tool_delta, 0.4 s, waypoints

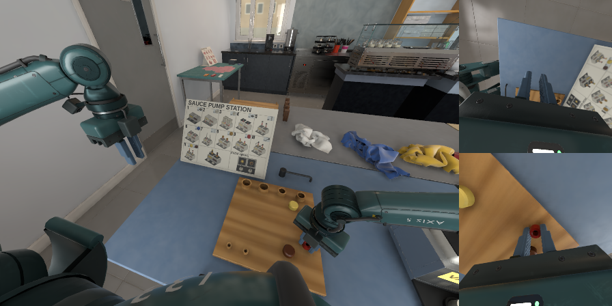R 229 492 183, 0 100 0, 64 0 -77, 20. L -245 257 305, 0 100 0, 34 0 94, 17. Base. Camera 518, 0 63 78, 100 0 0

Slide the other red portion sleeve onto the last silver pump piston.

R528533455500500500480 L500499500 B500500500
